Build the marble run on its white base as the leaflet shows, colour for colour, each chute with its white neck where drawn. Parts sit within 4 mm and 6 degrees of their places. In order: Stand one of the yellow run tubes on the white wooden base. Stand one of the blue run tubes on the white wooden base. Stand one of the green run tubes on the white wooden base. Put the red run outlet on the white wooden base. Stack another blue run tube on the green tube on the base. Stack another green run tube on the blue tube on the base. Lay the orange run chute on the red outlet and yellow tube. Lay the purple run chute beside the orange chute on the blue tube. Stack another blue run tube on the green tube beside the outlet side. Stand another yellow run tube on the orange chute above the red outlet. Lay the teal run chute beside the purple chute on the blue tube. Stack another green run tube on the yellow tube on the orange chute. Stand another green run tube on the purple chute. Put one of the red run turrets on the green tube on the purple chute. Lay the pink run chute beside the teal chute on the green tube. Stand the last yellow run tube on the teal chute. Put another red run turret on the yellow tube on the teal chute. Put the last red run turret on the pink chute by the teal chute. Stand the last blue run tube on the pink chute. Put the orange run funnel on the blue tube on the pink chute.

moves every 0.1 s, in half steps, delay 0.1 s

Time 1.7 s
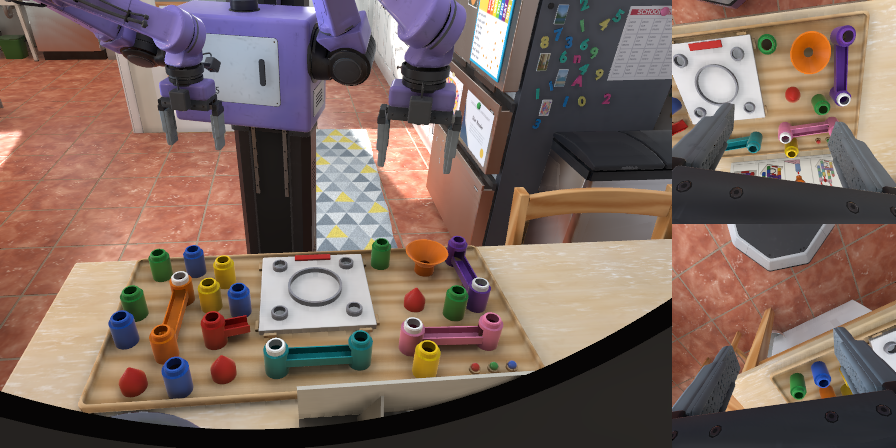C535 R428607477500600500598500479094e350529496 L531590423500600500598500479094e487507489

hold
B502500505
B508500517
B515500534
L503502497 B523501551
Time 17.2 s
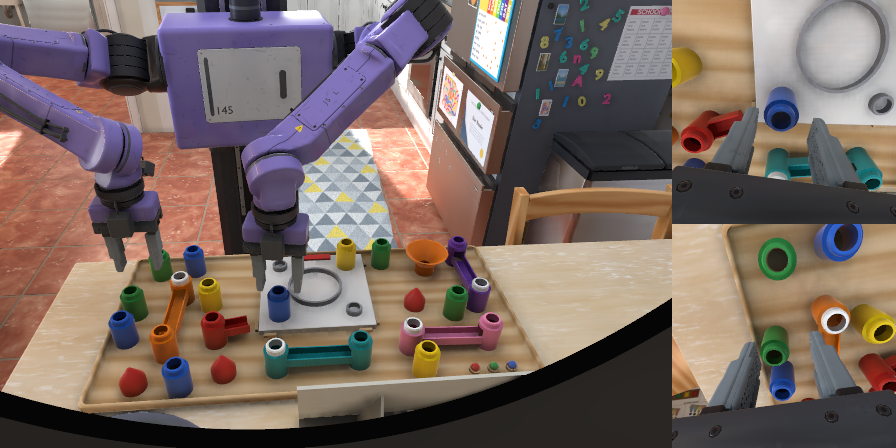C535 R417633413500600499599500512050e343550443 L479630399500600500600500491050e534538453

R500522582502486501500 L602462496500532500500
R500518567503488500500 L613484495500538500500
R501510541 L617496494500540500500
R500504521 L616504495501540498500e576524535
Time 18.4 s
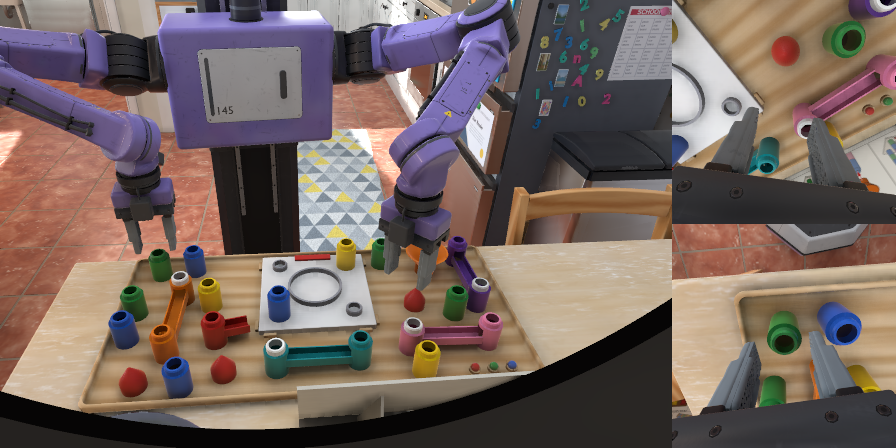C535 R417637428500600500598500520050e340551445 L533628397500600500573500432050e568548470

L545510497
hold
hold
hold
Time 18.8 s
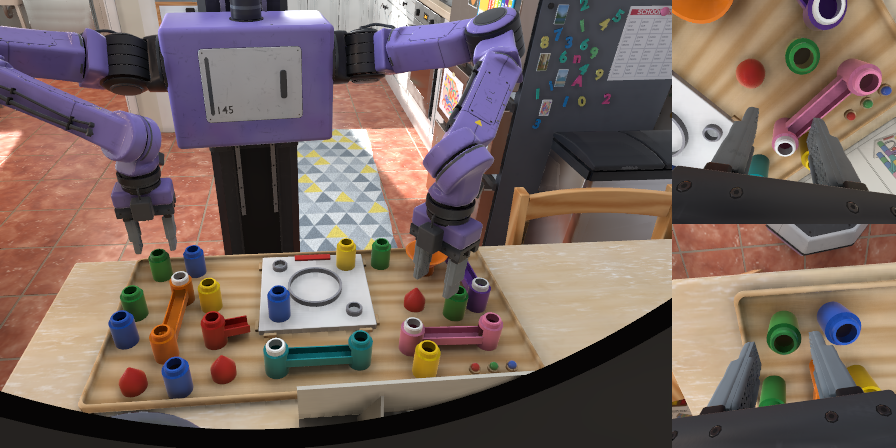C535 R417637428500600500598500520050e341551445 L541630396499600500565500424050e570551471

hold
R500524500
R502548501499498502500 L500500500500502500500
R502568501
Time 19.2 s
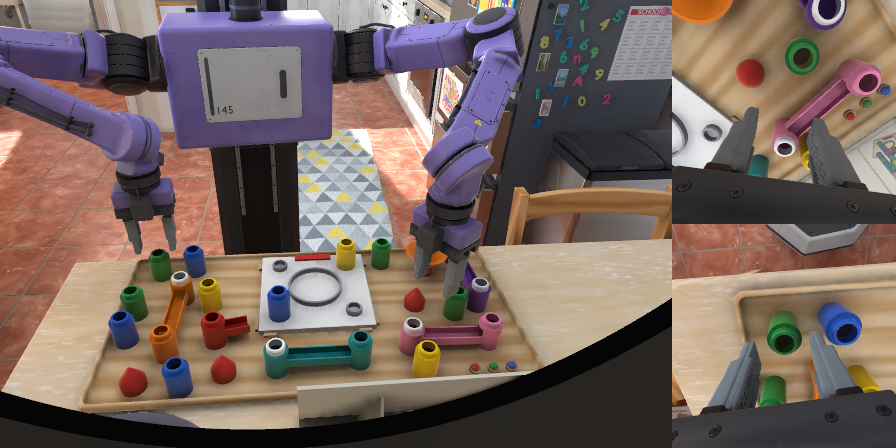C535 R417639428500600500598500520050e341552444 L541630396500600500565500424050e570551471

R500564500 L500500500
R500548500
R500528500498500499460
R500510500498500499460
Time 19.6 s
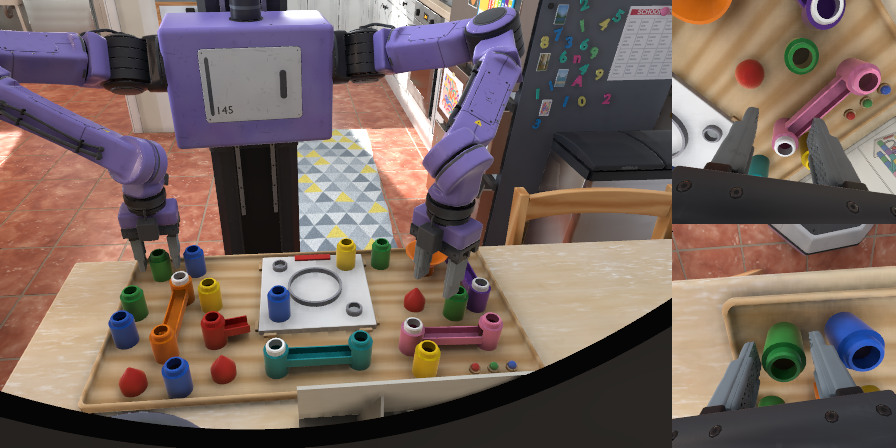C535 R417649428499600500598501521048e345554440 L541630396500600500564500423050e570551471

R500500500500500500464
hold
R500492500
R500464500
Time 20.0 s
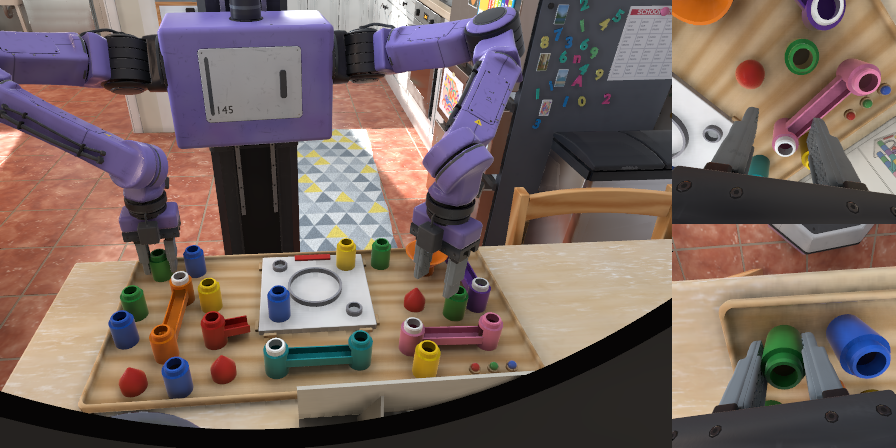C535 R417650428499600500598501521037e345554440 L541630396500600500564500423050e570551471

R503432500
R521404503
R546398505500500500500
R583418506
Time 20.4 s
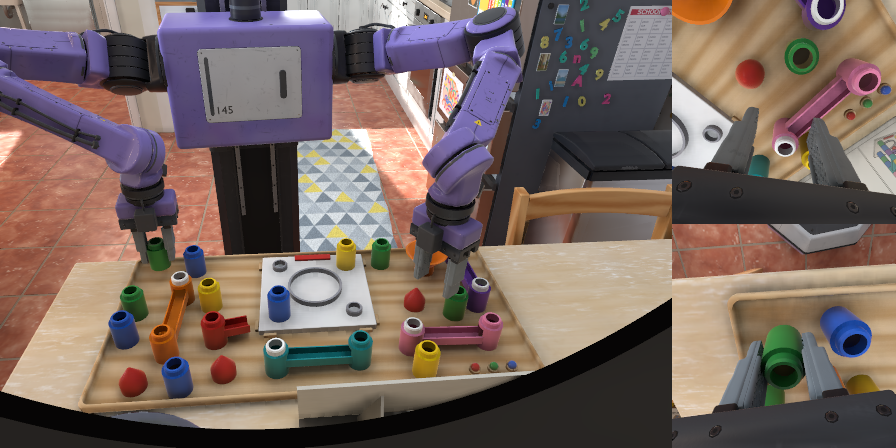C535 R418638428500600499598500520037e344549443 L541630396500600500564500423050e570551471

R613450508
R632482510
R640502511
R641516512
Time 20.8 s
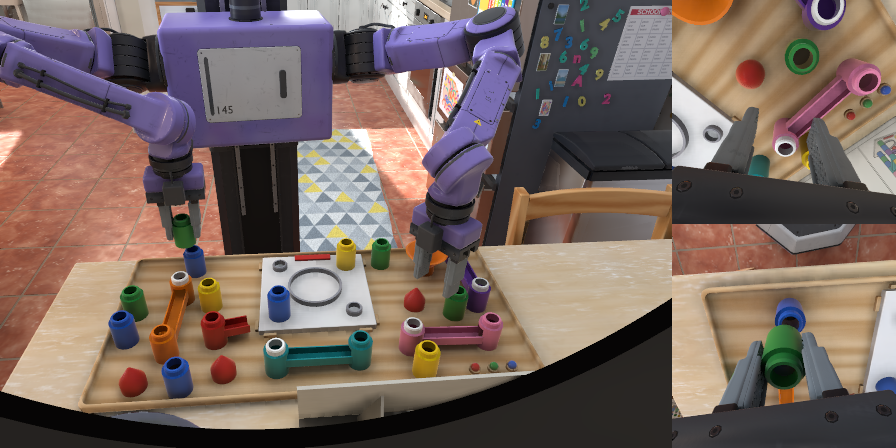C535 R436630429498600499598502520037e363542431 L541630396500600500564500423050e570551471

R640524513
R637534514
R631540511
R608546510
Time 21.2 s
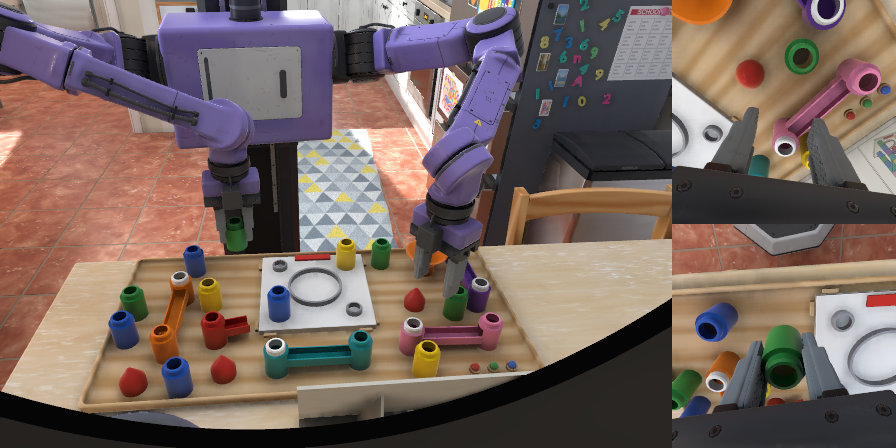C535 R460634431498600500598502520037e387545423 L541630396500600500564500423050e570551471

R584546507
R550534507
R524518503500500497500
hold
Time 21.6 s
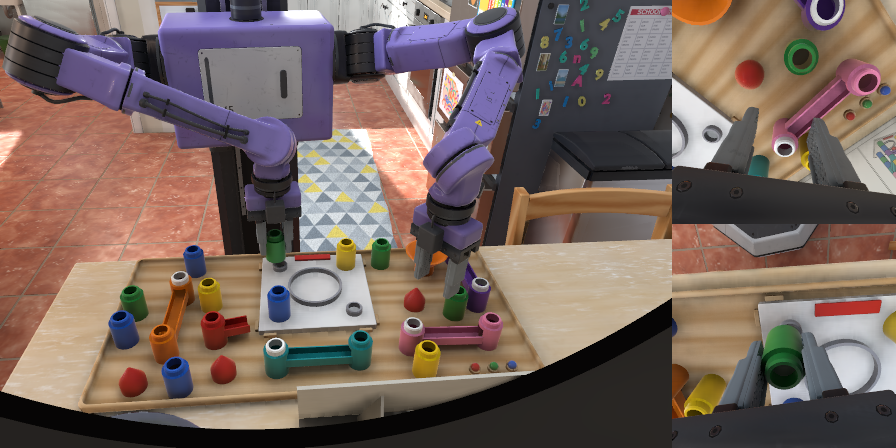C535 R473641432499600500598501520037e399550421 L541630396500600500564500423050e570551471

hold
hold
R499512502
R499524502
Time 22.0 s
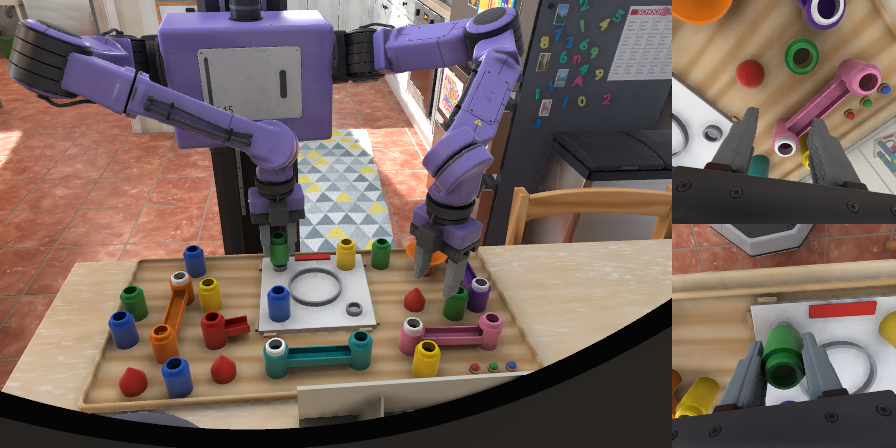C535 R473641432500600500598500520037e399550421 L541630396500600500564500423050e570551471

R499532502503500500500
R500530500
R500522500
R500514500500500500514
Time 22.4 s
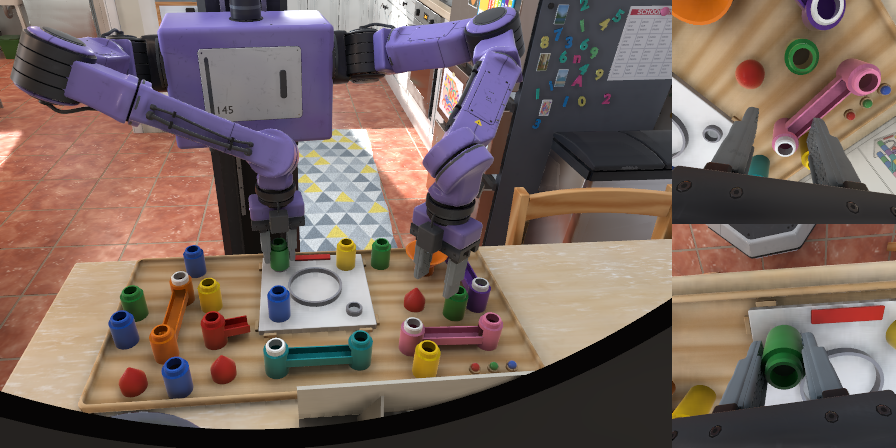C535 R473646432500600501598500520037e400553420 L541630396500600500564500423050e570551471

hold
R500504500
R500498500
R500490500 L494500500
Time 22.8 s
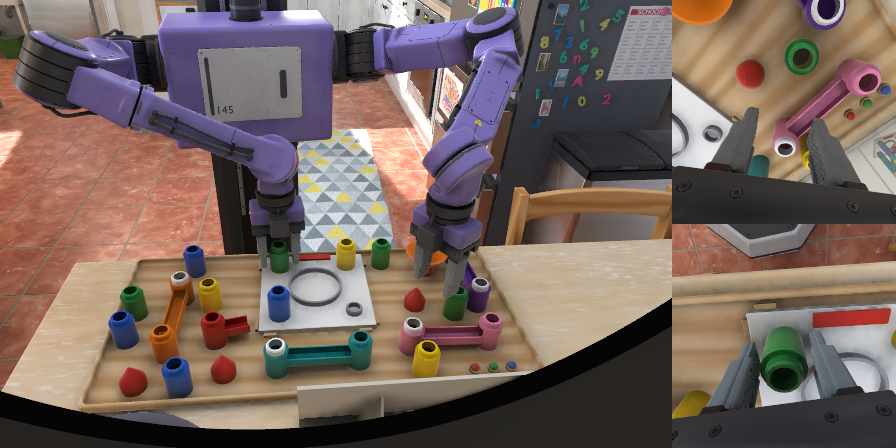C535 R473647432500600501598500520051e400553420 L541630396500600500564500423050e570551471

R500462500 L469500496
R500430500 L437500493
R492398501 L404500488e459490459
R476388500 L384502486e450492451
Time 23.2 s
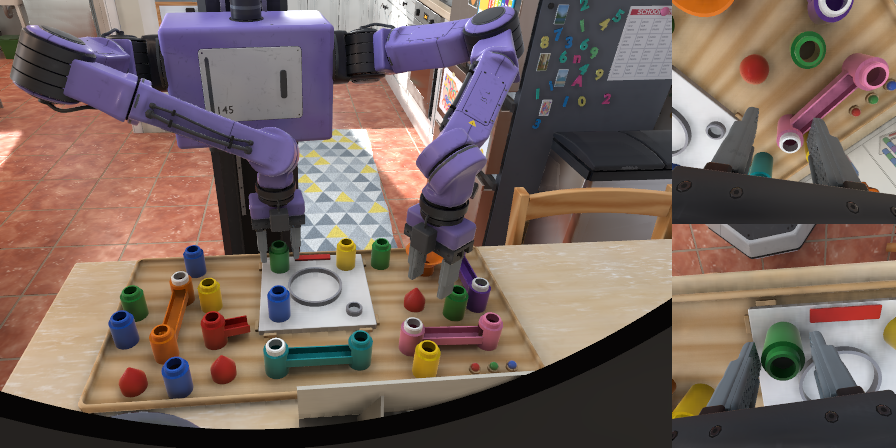C535 R473640432500600501598500520051e397548421 L535630395500600500564500423050e566550468

R440410498 L373502487e441494446
R403446498 L372504486e434492445
R377492498 L370504485e427492447
R367522498 L370504485e421496447
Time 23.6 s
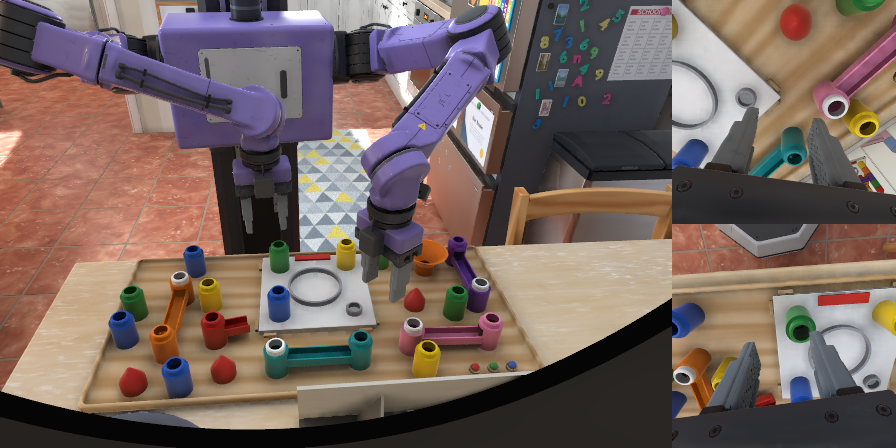C535 R463626432500600500598500520051e382541425 L514631393500600500564500423050e555548459

R369542497499500502500 L369504486500500500500e419502450
R377550498 L372504486e415508452
R394550500 L372506486e409510455
R415544500 L371508486e405514460
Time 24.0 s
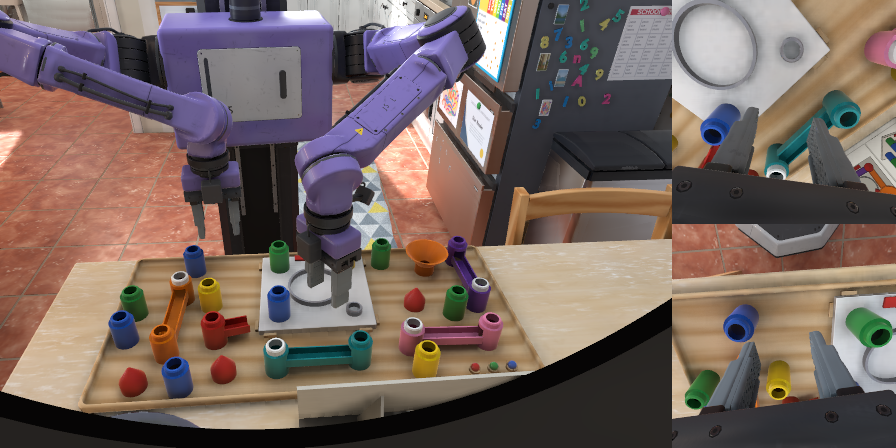C535 R441632431501600500598499520051e362544431 L492631391500600500564500423050e541549450

R446530501 L370508485e401520464
L372512486
L376512484
R500500500 L381516487
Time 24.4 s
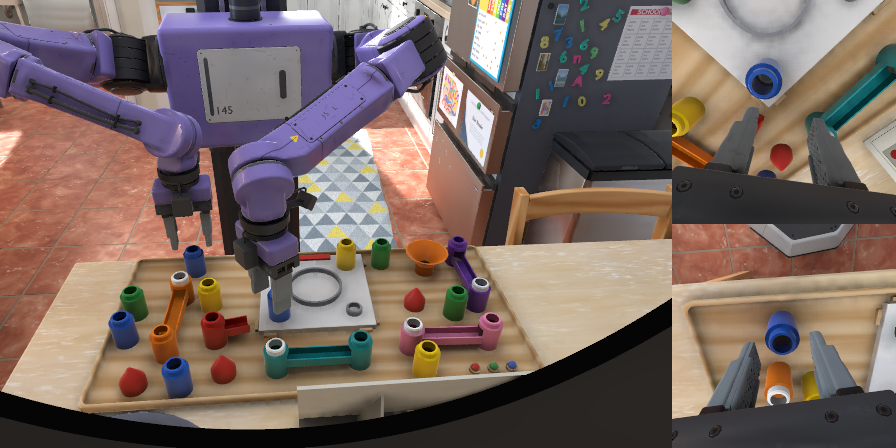C535 R432637431500600500598500520051e357546433 L469633388501600500564500423050e523553445

L399520488
L419524493
L453518493
L479510497
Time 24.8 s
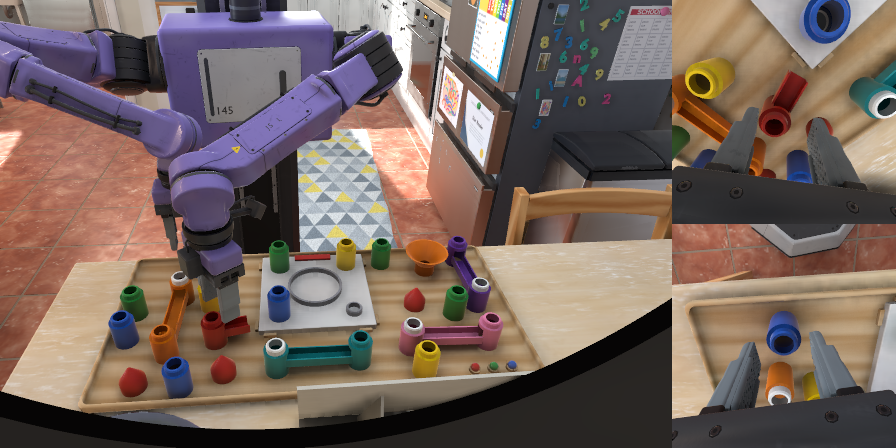C535 R432637431500600500598500520051e357546433 L452636387500600500564500423050e508558444

hold
hold
hold
L501524498500498500500e503520497
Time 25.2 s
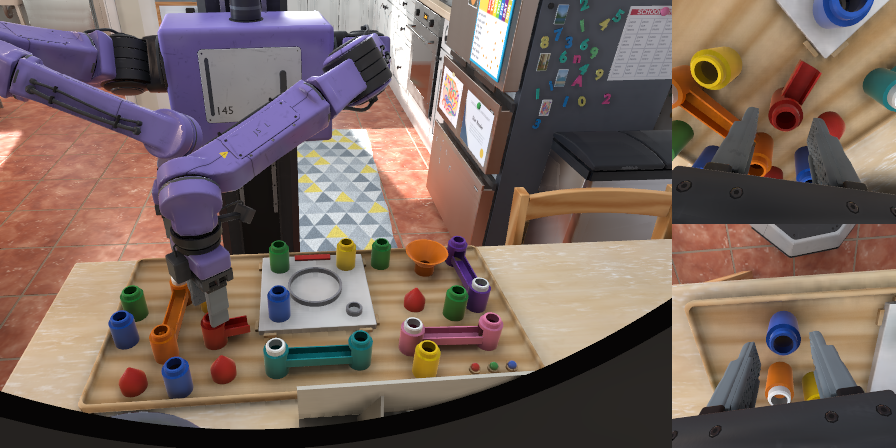C535 R432637431500600500598500520051e357546433 L451637387500600500564500423050e508558444

L503548497
L504566498
L503564497500498500500
L500548500
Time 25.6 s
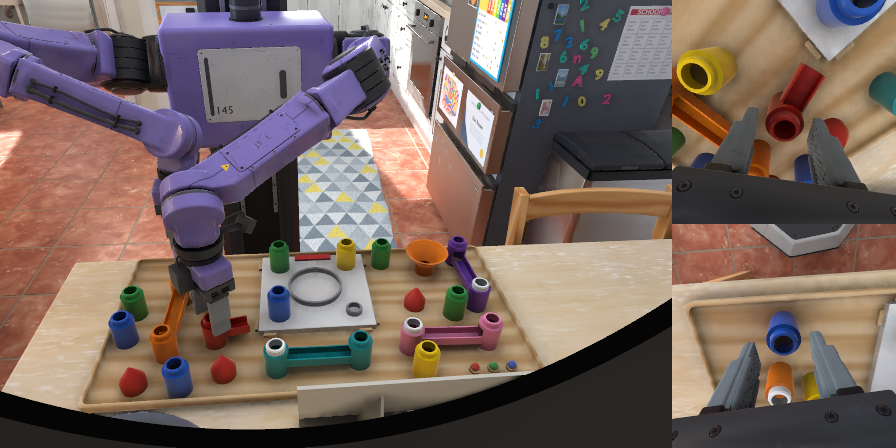C535 R432637431500600500598500520051e357546433 L451645386500600500565500424050e507564443

L500530500500498500460
L500510500499500502460
L501500498500500500463
hold
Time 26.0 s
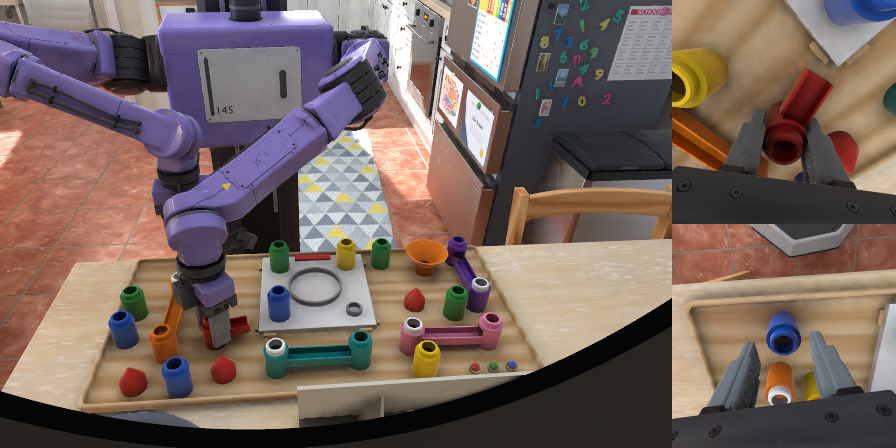C535 R432637431500600500598500520051e357546433 L451649386500600500566500424037e506566443

L502494501500496500500
L504472501500478500500
L509448502498458499500
L523426507500440500500e529438507
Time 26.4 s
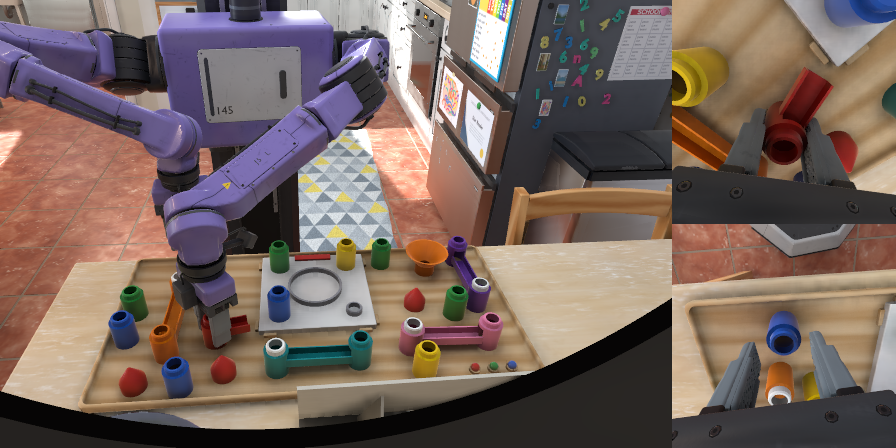C535 R432637431500600500598500520051e357546433 L452647386500600500570500429037e507563443

L539418513500430500500e542424510
L561422519502424501500e562418517
L578432523502420501500e565416523
L593448528503418500500e571424528
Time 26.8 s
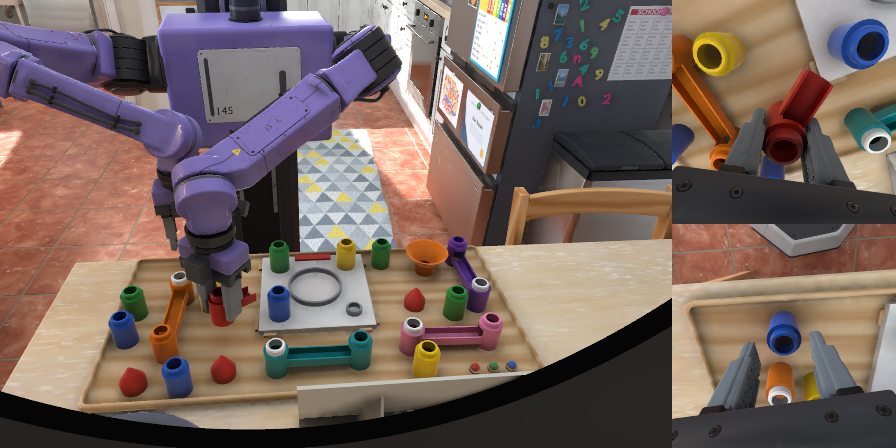C535 R432637431500600500598500520051e357546433 L459634388500600499593500463037e516549445

L600462529501416498500e569430534
L604478530503414500500
L607490530503412500500
L608502531503412500500
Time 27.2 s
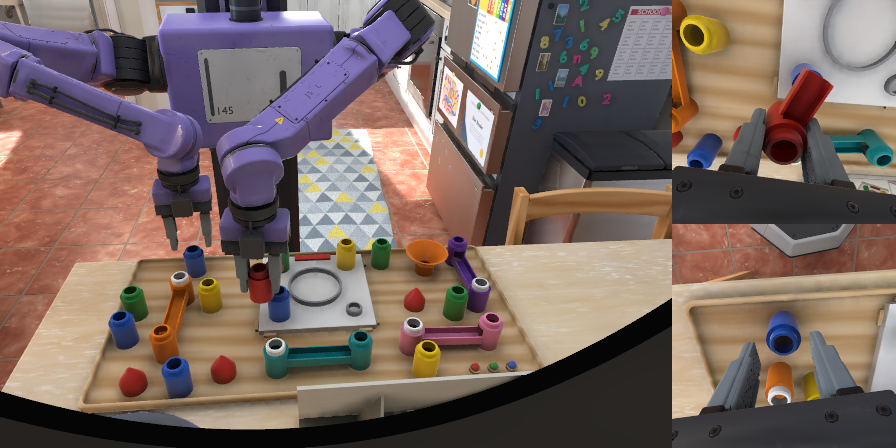C535 R432637431500600500598500520051e357546433 L475628393500600499599500511037e527538451

L606510531500414500500e551458536
L606520531500416500500e548466534
L601528530500418500500e542474531
L595538528501420498500e530482524
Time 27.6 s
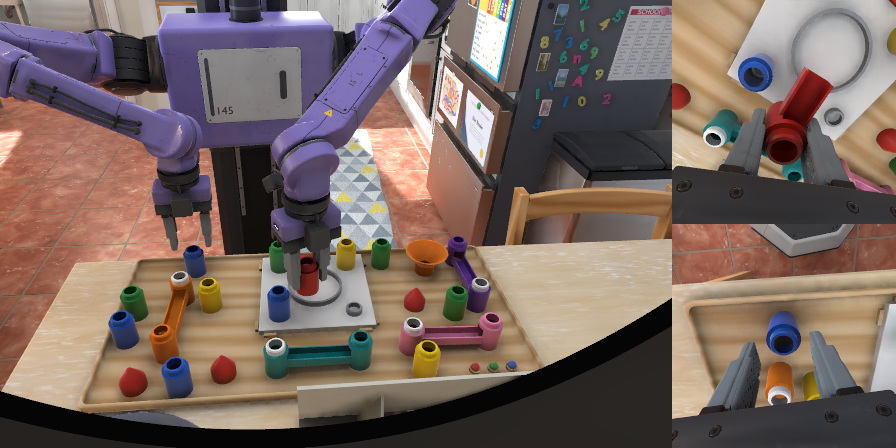C535 R432637431500600500598500520051e357546433 L493630398500600499581501558037e536531457

L582544524501424498500
L562550517500428500500
L542548510500436500500
L522534506500456500500
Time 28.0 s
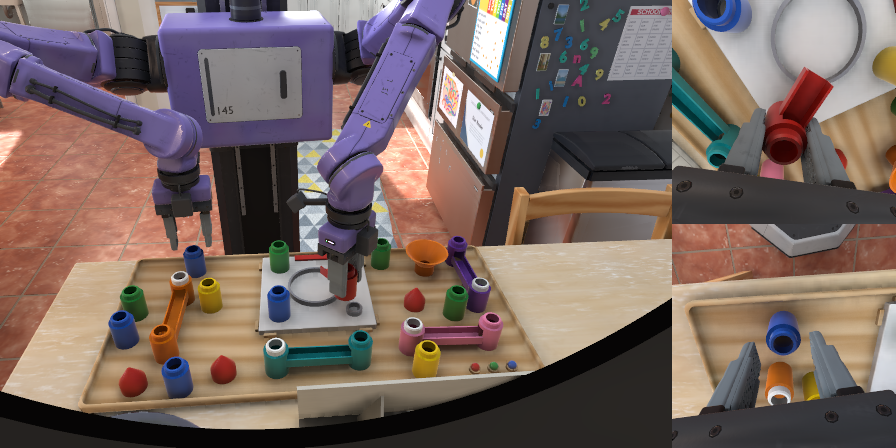C535 R432637431500600500598500520051e357546433 L507638402500600500547500588037e538530459

hold
L502504501
hold
hold
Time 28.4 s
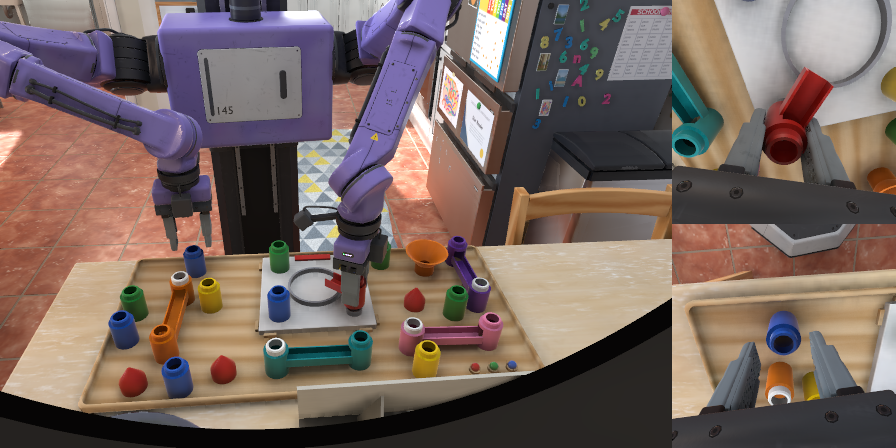C535 R432637431500600500598500520051e357546433 L508641402500600500534500594037e536530458

R500524500 L502512501
R498548499 L502522501502500501500
R497566500 L502532501
R500564500 L501530498
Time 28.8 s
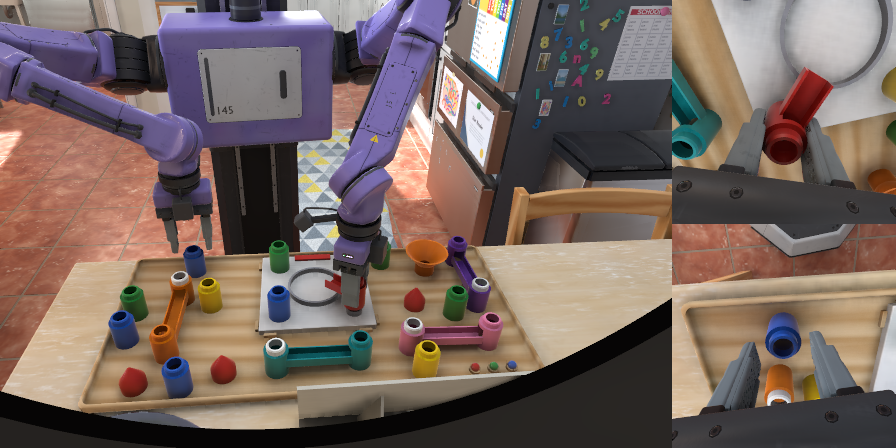C535 R432642431500600500598500520051e359549431 L509643402500600500534500594037e536532457

R500546500 L500524500
R500528500501502498460 L500514500500500500513
R500510500500502497460
R500502500500500500460 L500504500
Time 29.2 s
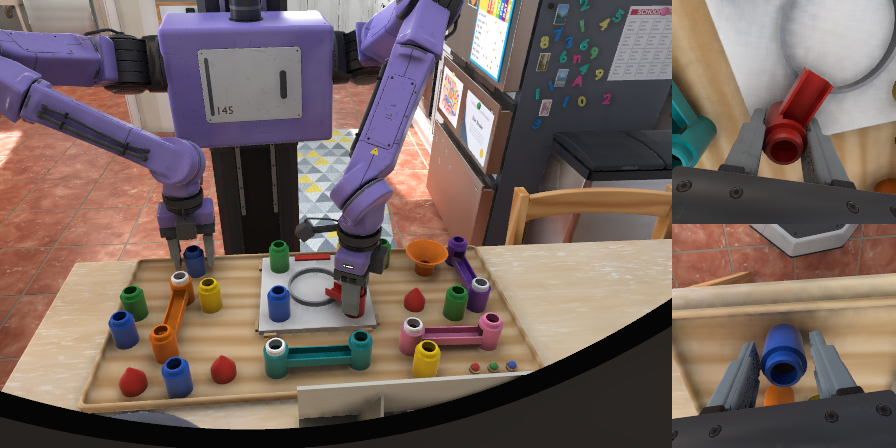C535 R432650431500600500598500520038e360552429 L509647402499600501534500594050e536534456

R500498500500500500490 L501496498
R503492500500500500490 L500488500
R518472500500500500490 L500462500e510482516
R537446500 L499432502e515466529
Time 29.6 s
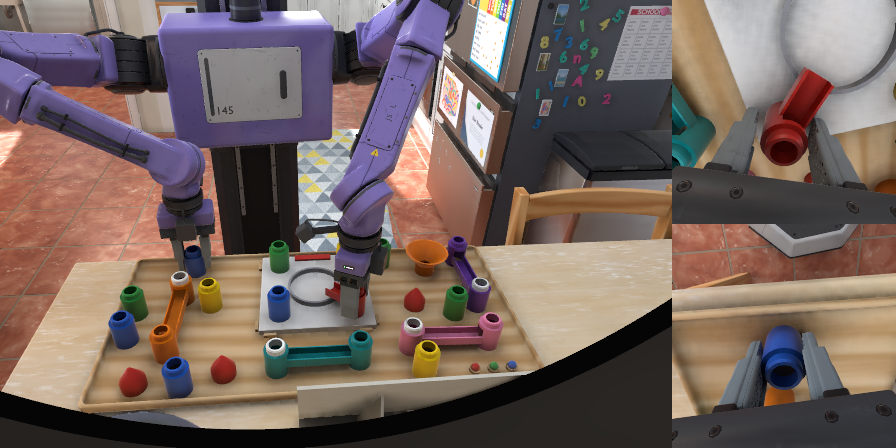C535 R433649431500600500598500520038e360551429 L509646402499600501534499594050e536533457

R567430503 L502400507500504500500e521450545
R592426504 L508388521500514500500e527442558
R612432502 L521410552500532500500e544446571
R621440502 L534446586500548500500e561458580
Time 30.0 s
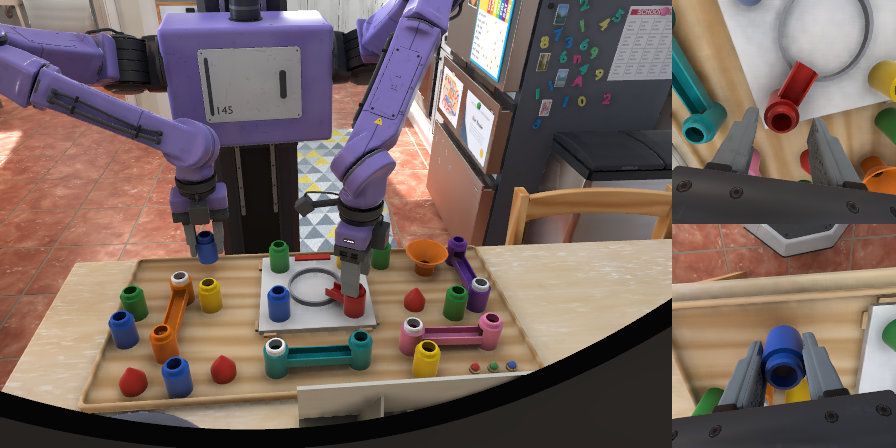C535 R444638431499600500598500520038e371545426 L509630404499600500538500592050e541524466

R625450503 L543492612500562500500e575476579
R622460503 L546520620501570498500e577492573
R608478504 L543542620501572498500e575508563
R585496503 L542552613501572498500
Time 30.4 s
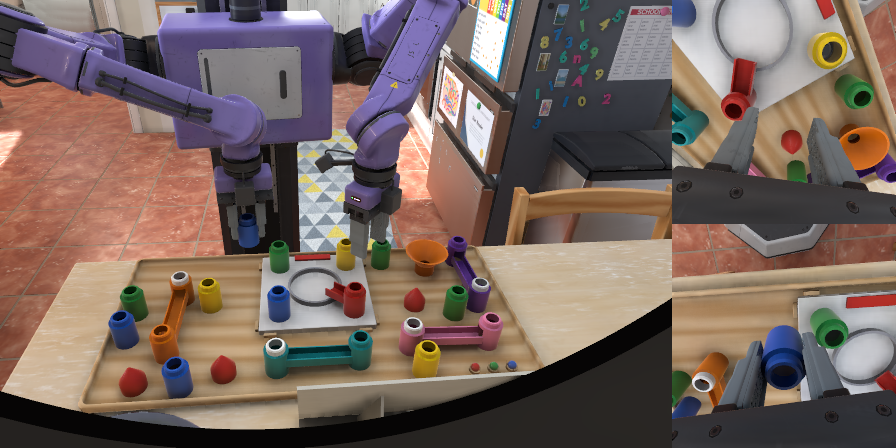C535 R465629431499600500598501520038e390543423 L517628422500600499568501573050e554521478

R551504502 L533552598501568498500
L528544578501562498500
R504502498 L516528549501542498500
hold
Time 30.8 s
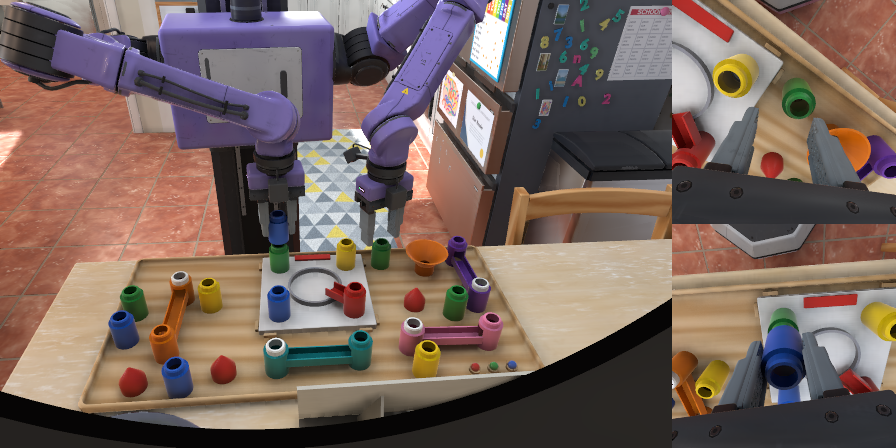C535 R474629432500600500598500520038e396545422 L523636437500600500591500542050e562524485

hold
L502500501
L500500500500500500500
hold
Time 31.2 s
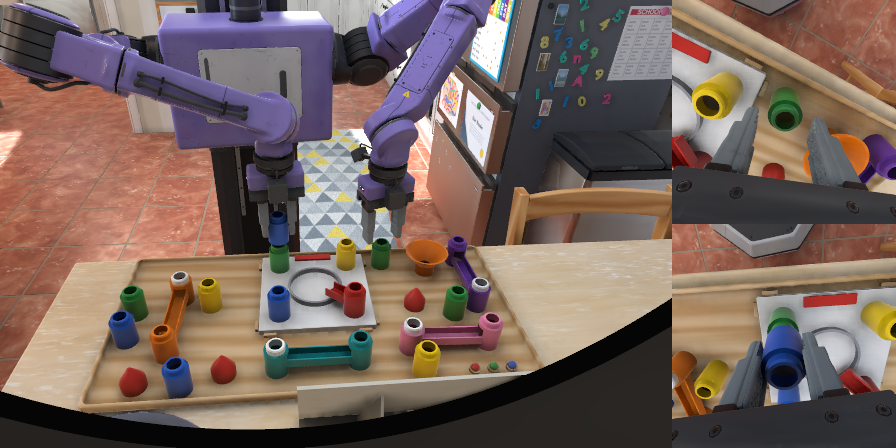C535 R474630432500600500598500520038e396545422 L523637439500600500593500537050e562524485

R499502502 L500504500
R499512502 L502524501e503514484
R497524500 L502548501
R500532500 L502564501502500501500
R500530500 L500564500
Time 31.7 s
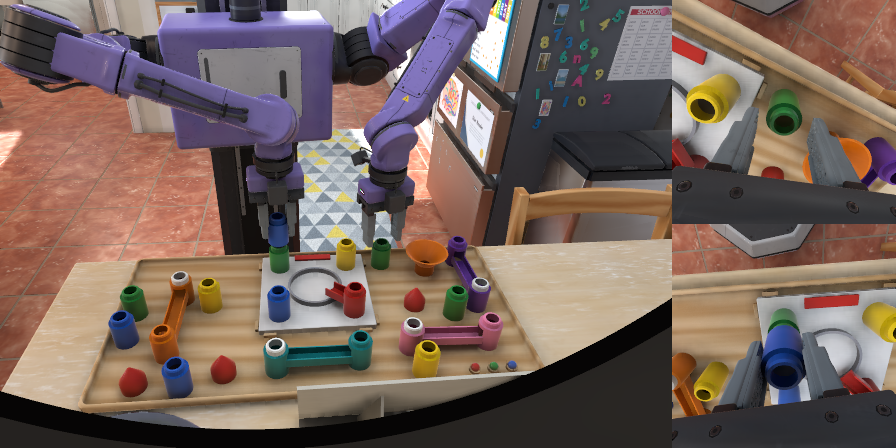C535 R473632432500600500598500520038e396546422 L523642439500600500593500537050e562527481

R500522500 L500546500
R500514500500500500513 L500528500500500500460
L500510500500500500460
R500504500 L500502500500500500460
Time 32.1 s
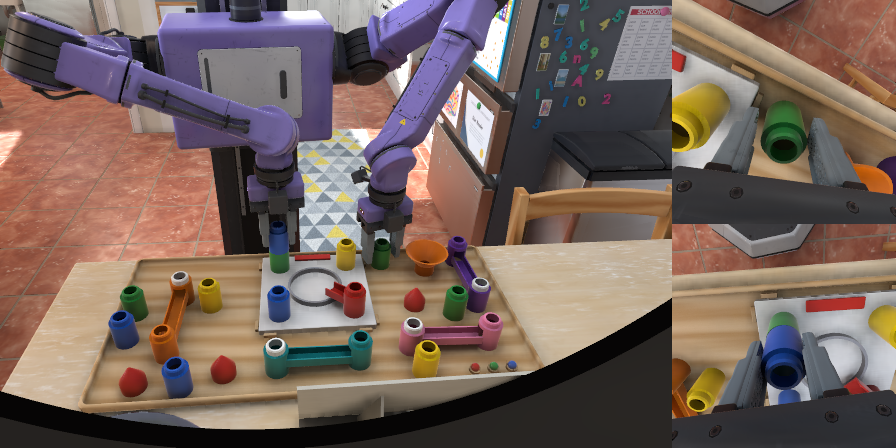C535 R473636432500600500598500520051e397548421 L523650439500600500593500537038e561529476

R500496500 L500498500500500500490
R500490500 L500492500498500499490
R500466500 L498466499498500499490e509488526
R498438499 L495438496500502500500
